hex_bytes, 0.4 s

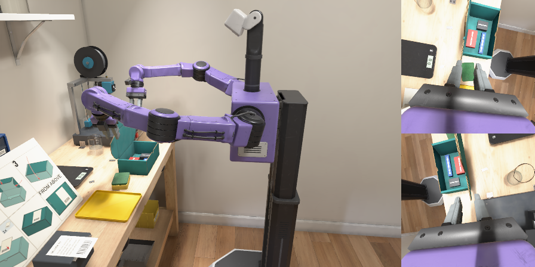R -347 449 1434, -6 88 -47, -99 0 13, 30. L -370 449 1105, 6 88 47, 99 0 -12, 30. Base. Camera 670, 0 37 93, 100 1 0

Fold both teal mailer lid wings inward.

80980A8008087F67EEAD181979B80D800800800AE6800800800
